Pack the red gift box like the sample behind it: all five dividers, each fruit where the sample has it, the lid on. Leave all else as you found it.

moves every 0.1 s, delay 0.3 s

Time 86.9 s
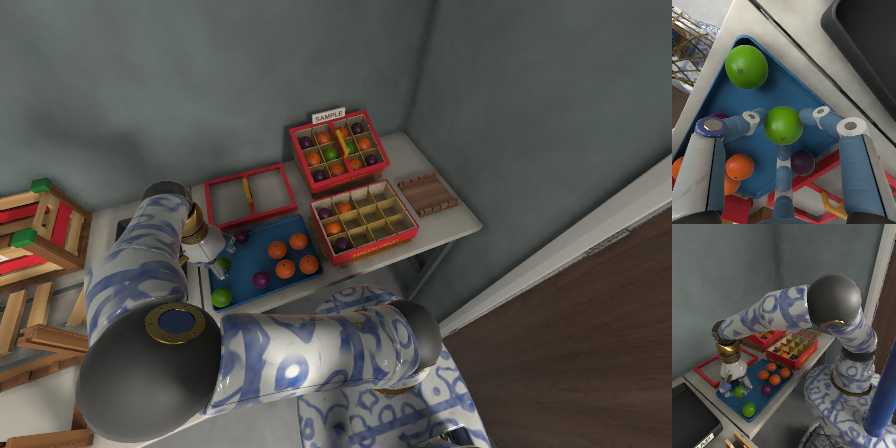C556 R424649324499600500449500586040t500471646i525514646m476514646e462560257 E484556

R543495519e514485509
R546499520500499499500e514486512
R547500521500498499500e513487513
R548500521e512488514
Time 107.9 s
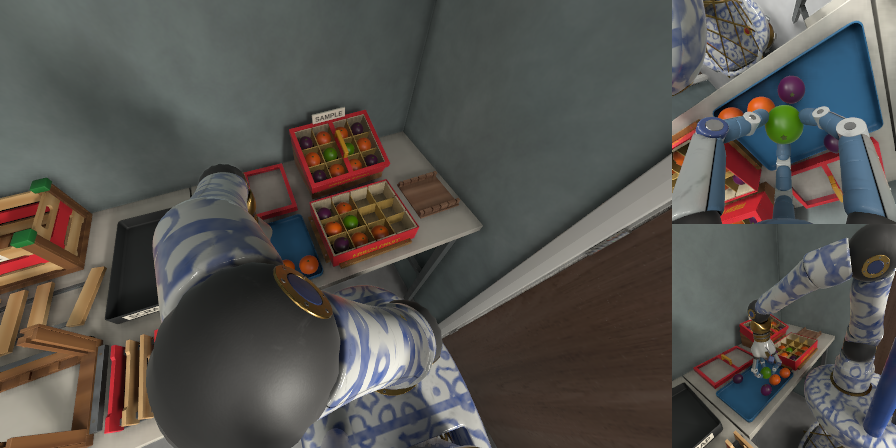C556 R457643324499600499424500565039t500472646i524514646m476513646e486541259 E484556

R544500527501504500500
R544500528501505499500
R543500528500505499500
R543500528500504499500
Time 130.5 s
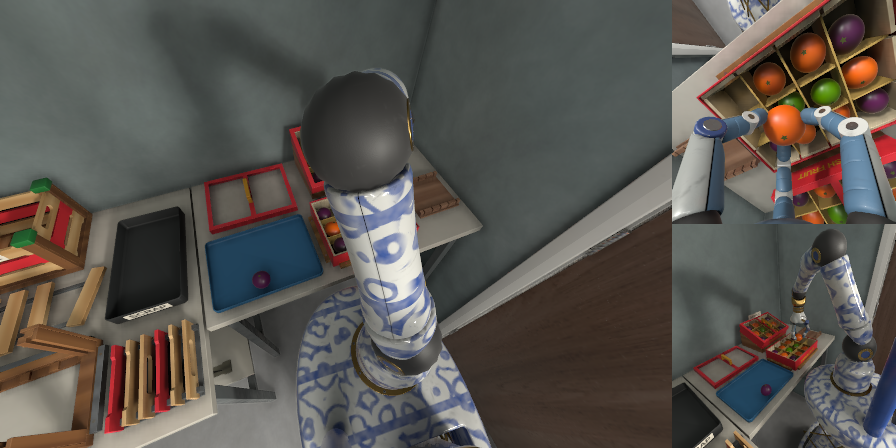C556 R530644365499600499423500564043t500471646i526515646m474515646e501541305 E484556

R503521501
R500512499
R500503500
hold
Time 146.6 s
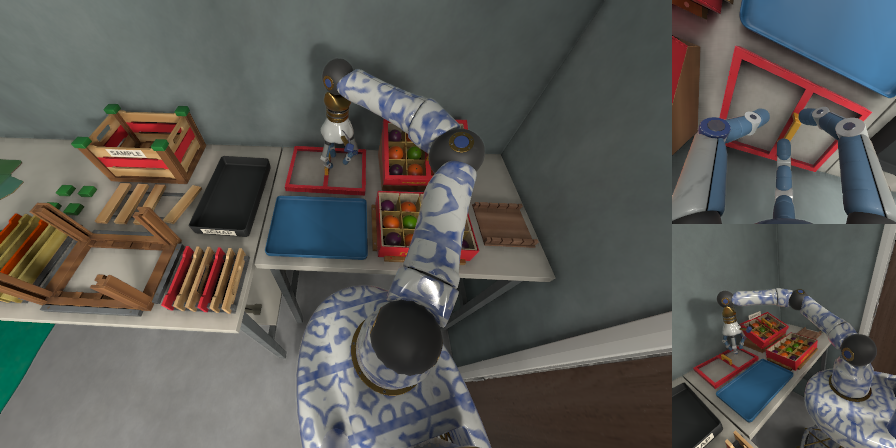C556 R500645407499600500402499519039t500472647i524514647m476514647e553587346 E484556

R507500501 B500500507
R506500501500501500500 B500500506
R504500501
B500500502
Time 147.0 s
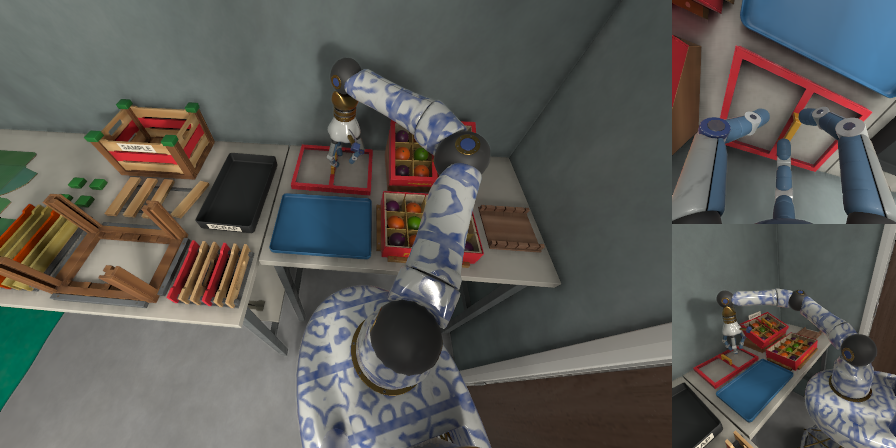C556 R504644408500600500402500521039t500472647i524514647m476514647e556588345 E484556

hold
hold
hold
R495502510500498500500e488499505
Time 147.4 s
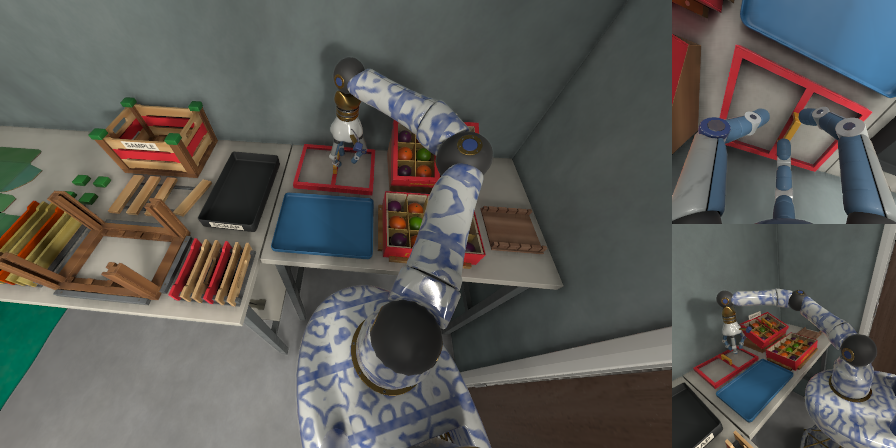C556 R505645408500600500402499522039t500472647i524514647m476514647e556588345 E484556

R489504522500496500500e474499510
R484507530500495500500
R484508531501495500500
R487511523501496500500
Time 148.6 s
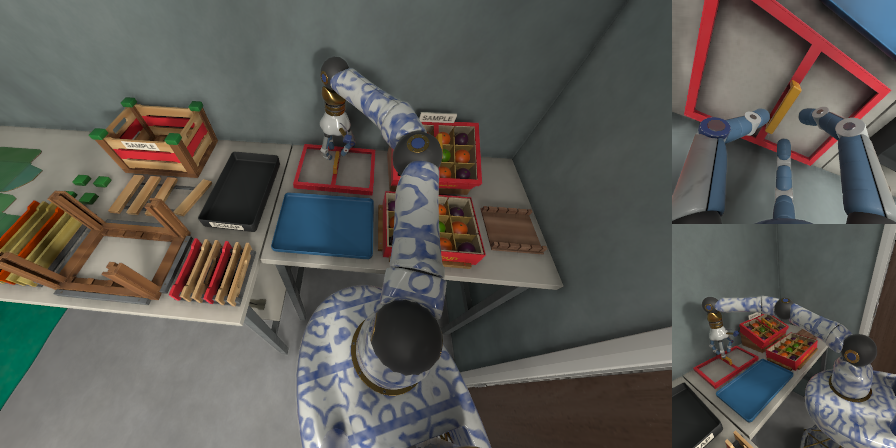C556 R497651423500600500401500513039t500472647i524514647m476514647e537593353 E484556

R500514499
R500508499
hold
hold
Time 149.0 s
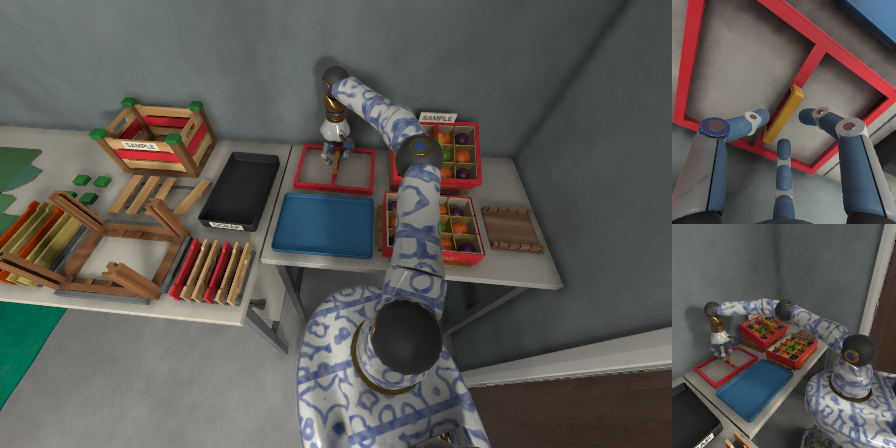C556 R497658423500600500401500513039t500472647i524514647m476514647e539596353 E484556

hold
Rt500506500i495497500m505497500
Rt500512500i490494500m510495500
Rt500513500i489494500m510494500
Rt500506500i494497500m506497500
Rt500506496i492495495m508495495
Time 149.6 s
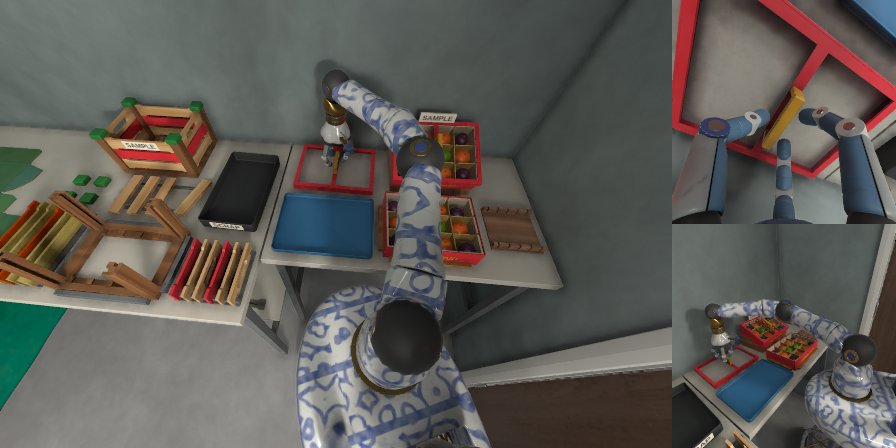C556 R497658423499600500401499513034t500476647i522513647m478512647e540596353 E484556

Rt500515491i482488487m519488487
Rt500524484i473483478m527483478
Rt500524485i477484482m523484482
R500493500t500525485i483483486m517483486
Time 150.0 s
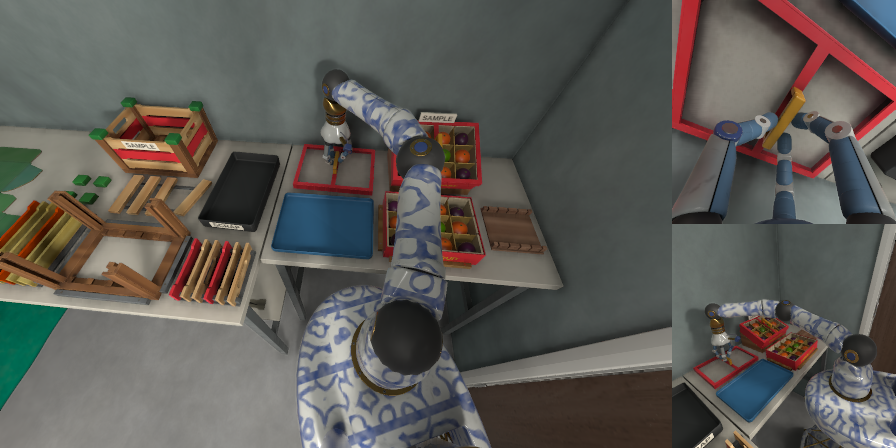C556 R497658423499600500401499513016t500483646i513509645m487509645e540596353 E484556

R500481500i484483486m516483486
R500469499i485482486m515482486
R500459497
R500460488
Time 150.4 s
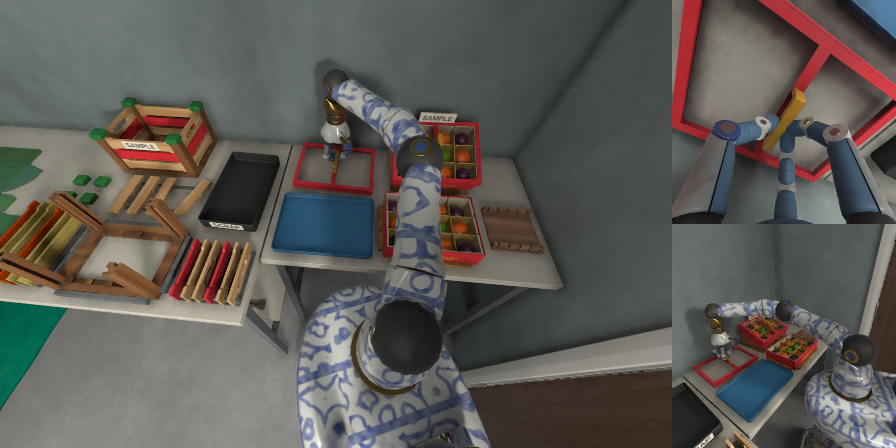C556 R498656423499600500401499513007t500485645i506508642m494508642e539595353 E484556

R499469475i486481486m514481486
R500481463
R500492453
R500498449499499500500t500525484i487481487m513481487
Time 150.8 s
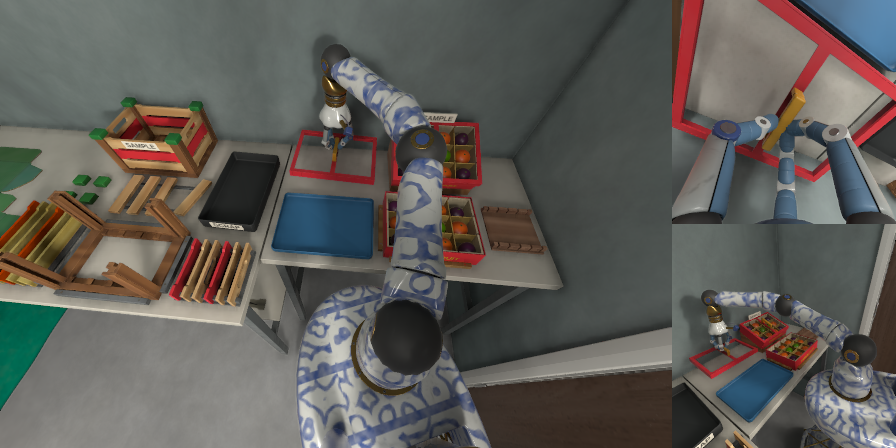C556 R497640419499600500401499513007t500485645i506508642m494508642e541586349 E484556

R500500448
R499501447t500526484i488480487m512480487e527489481
R499501448e523491482
R500501448498499500500i489480488e521490481
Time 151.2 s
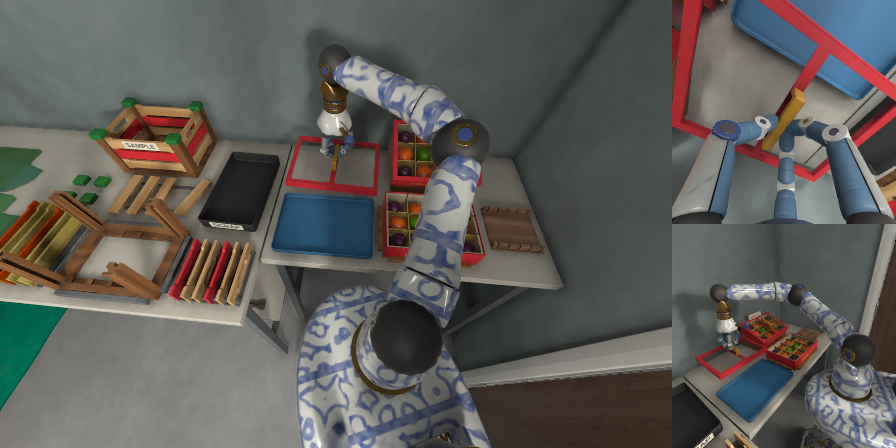C556 R497636399500600501401499512007t500484645i506507642m494507642e556577340 E484556

R502501448m511480487e520490480
R510501451e523492478
R522501456499499500500t500527483i490480488m510480488e528495473
R534501466499499499500e532499470
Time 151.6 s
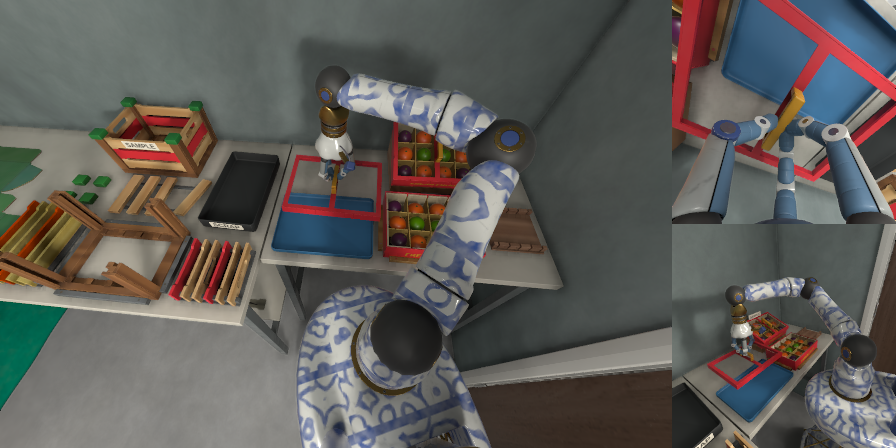C556 R496636376500600501401499511007t500484646i506507642m494507642e566572331 E484556

R543501479i491480489m509480489e533505469
R548500490498500499500e533509468
R551500495i492479489m508479489e530511468
R552500497499500499500e528512467
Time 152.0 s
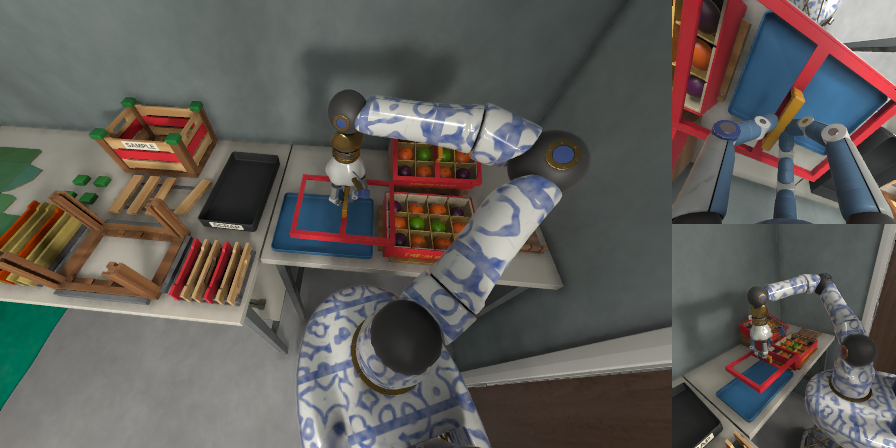C556 R507636359500600502401500510007t500484646i506507643m494507642e580572318 E484556

R552500498t500527482i493479489e524512468
R551500498499500498500e521512469
R552500498t500528482i494479490m507479490e517509468
R551501499e510498465
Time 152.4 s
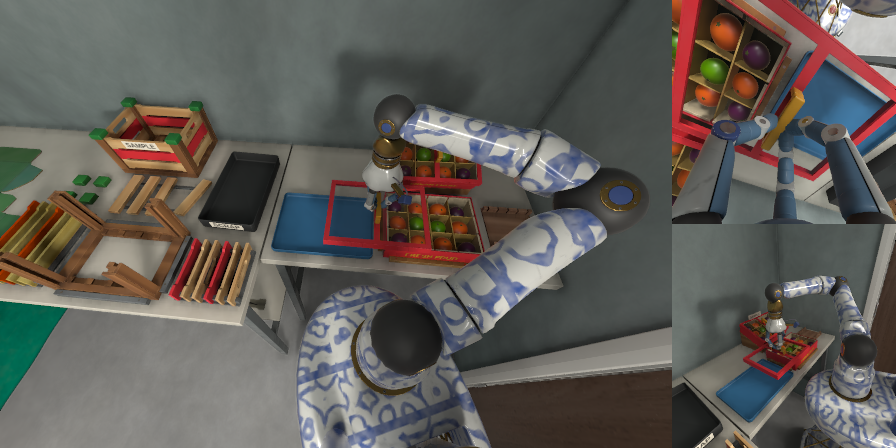C556 R530636356501600500401501510007t500484646i506507643m494506643e593577303 E484556

R549502499
R542502501
R531504503500500498500
R519504503
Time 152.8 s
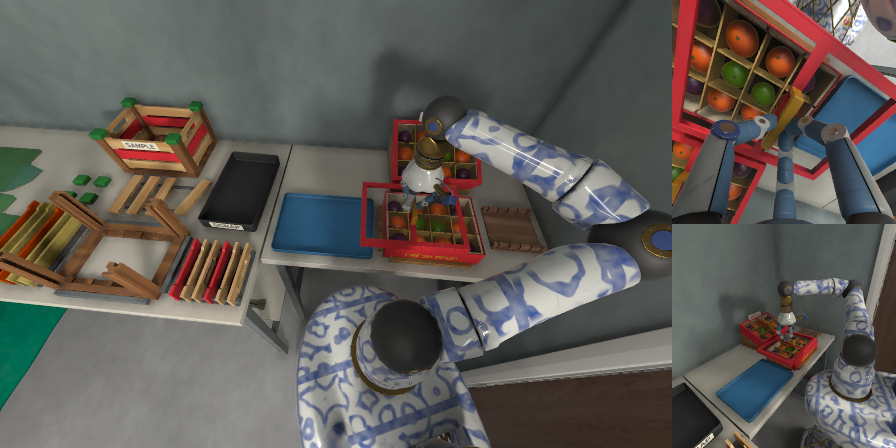C556 R552637355502600500401502510007t500483646i506506643m494506643e598579288 E484556

R508502502
R502500501
hold
hold
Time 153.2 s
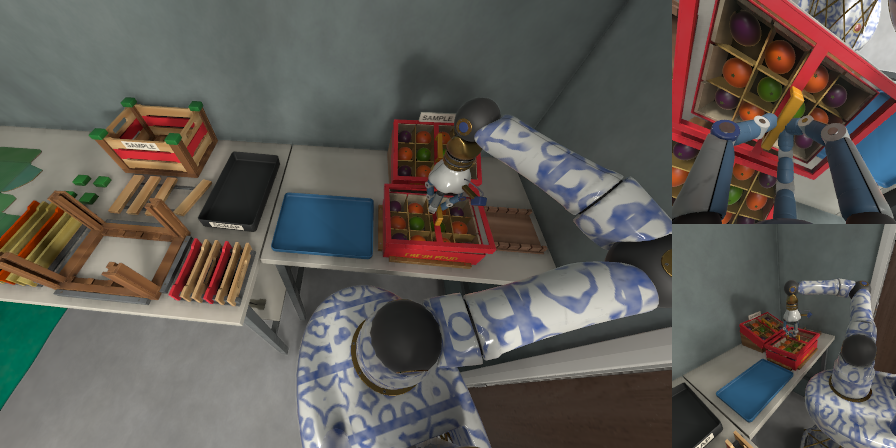C556 R564638356503600499401503510007t500483646i507506643m494506643e600581285 E484556

R499504502501501501500
R499509503502501503500t500529481m506479490e501501497
R500511502e499497496
R500510500e498496497
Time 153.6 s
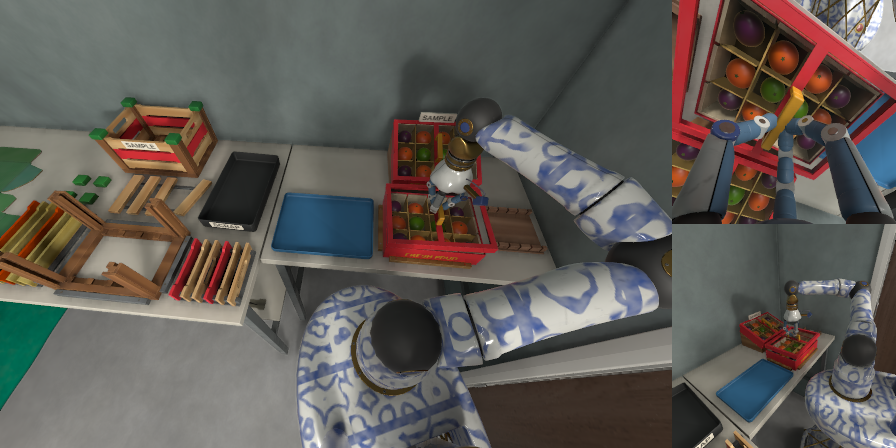C556 R564639356503600500401503511007t500483646i507506643m494506643e600581285 E484556

R500511500e500500499
R500511500
R500511500
R500510500
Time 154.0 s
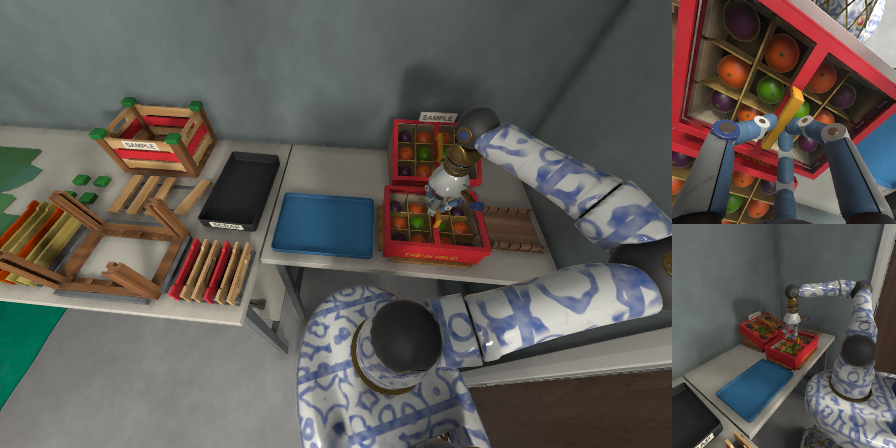C556 R564644357501600501401501511007t500483646i507506643m494506643e600580284 E484556

hold
Rt500530480i494480491
hold
hold
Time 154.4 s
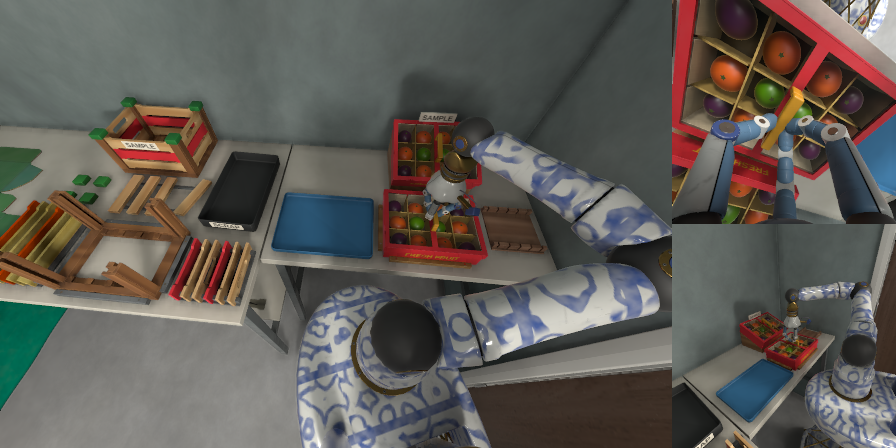C556 R564648357501600501401501511007t500483646i507506643m494506643e600581284 E484556

Rt500516492i496491496m504490496
R500501500t500499500i499500500m501500500
Ri501500500m499500500
R500498500t500499500i502500500m498500500
R500486499t500499500i502501500m498501500
R502472498t500498500i503501500m497501500
R509462493t500491500i512506502m487506502e496488487
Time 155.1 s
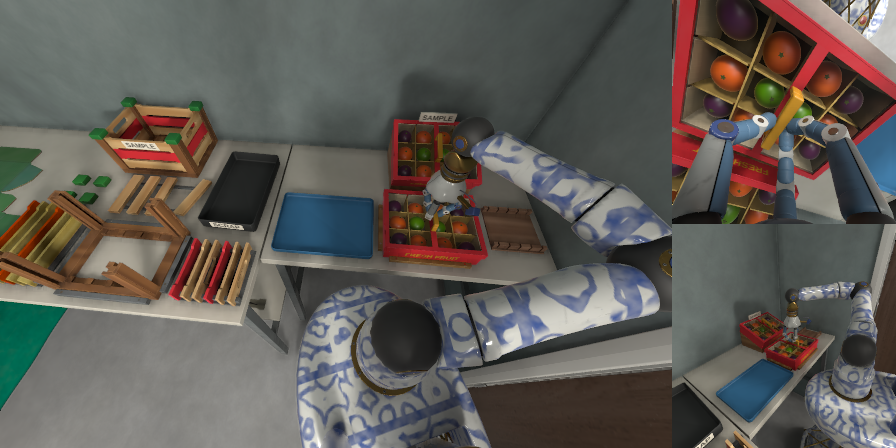C556 R564648357501600501401501511010t500481646i507507643m493507643e600581284 E484556

R515460488t500486500i518508502m482508502e497490482
R515467487t500487500i518508502m482508502e497492483
R512476490
R507488495i507503501m493503501
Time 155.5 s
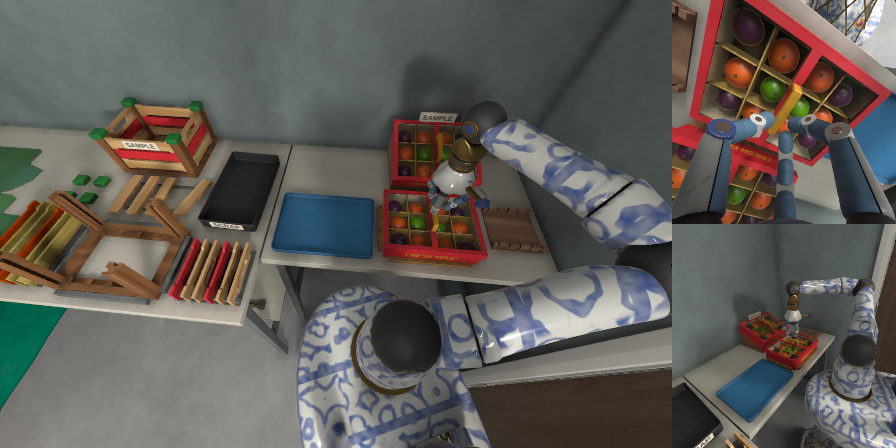C556 R567635355501600502401500511025t500475646i514510644m485510644e598576278 E484556

hold
hold
R499500500
hold
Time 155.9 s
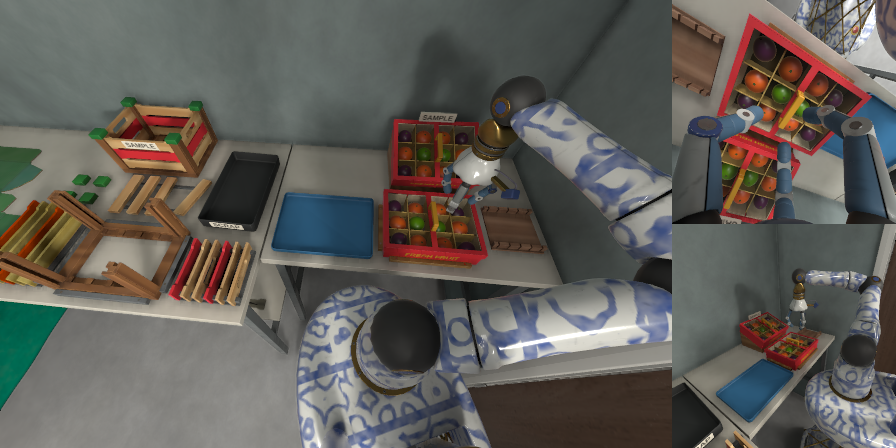C556 R571626351500600502401500511053t500465646i529517646m471517646e598575275 E484556

hold
hold
hold
hold
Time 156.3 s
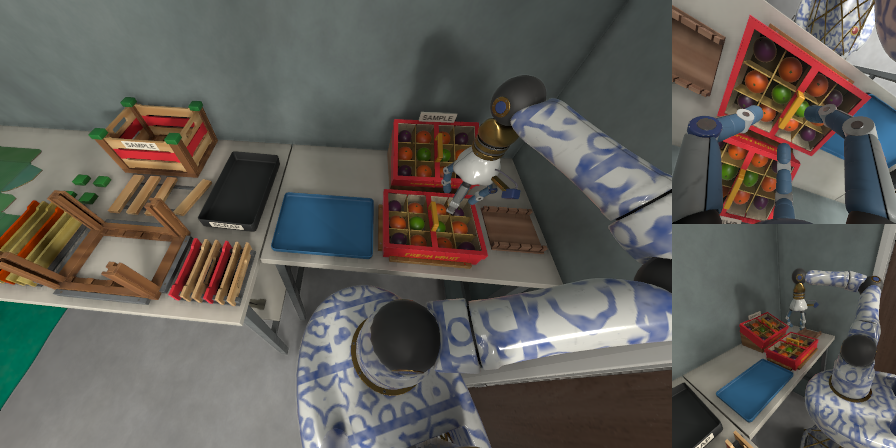C556 R571626351501600501401500511054t500464646i530517646m470517646e598574275 E484556

hold
hold
hold
hold
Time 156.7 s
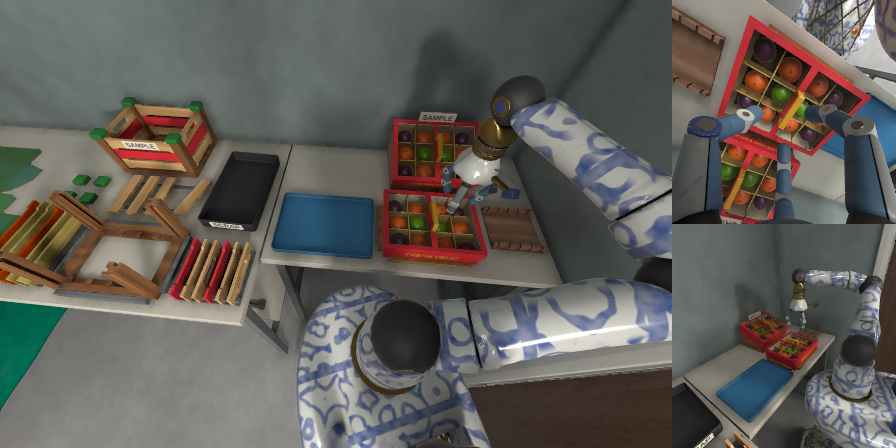C556 R571626351501600501401500511054t500464646i530517646m470517646e598574275 E484556

hold
hold
hold
hold
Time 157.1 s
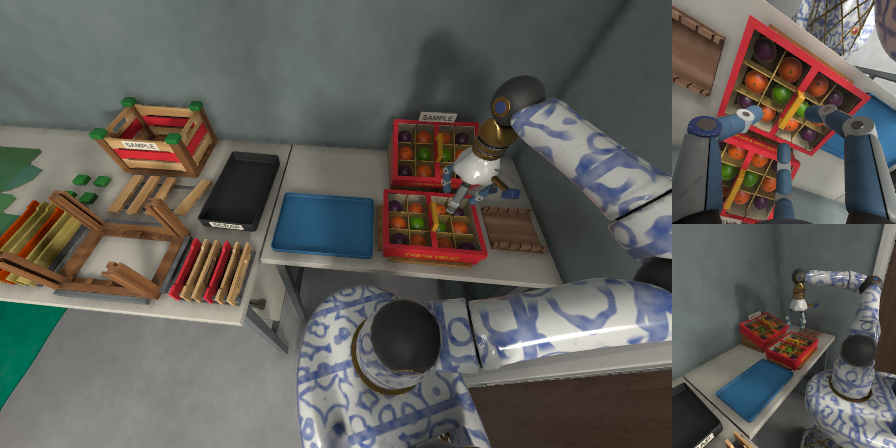C556 R571626351501600501401500511054t500464646i530517646m470517646e598574275 E484556

done
